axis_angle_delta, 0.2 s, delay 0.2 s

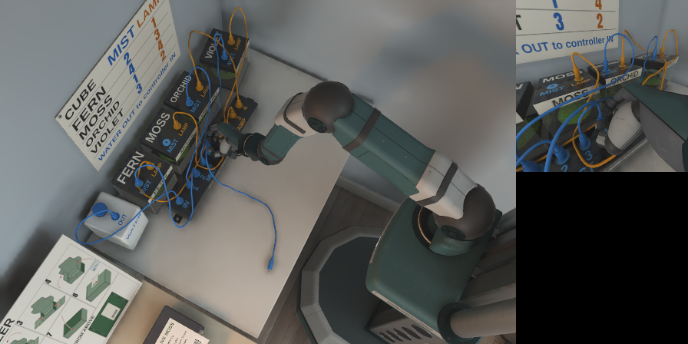R 685 60 77, 47 53 -70, 75 -66 0, 2, tips 17 34 107, 18 58 108, 6 45 62. Base. Camera 253 469 1361, 19 -31 -93, -83 -56 2

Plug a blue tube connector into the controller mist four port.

position: 0.1 -0.2 -0.9; rotation: -0.68 -0.62 0.39 3.8; gripper: 0.0; thumb: 0.1 0.8 -0.4; index: 0.1 -0.7 -0.3; middle: 0.0 0.0 0.0
base: 0.0 0.0 0.0
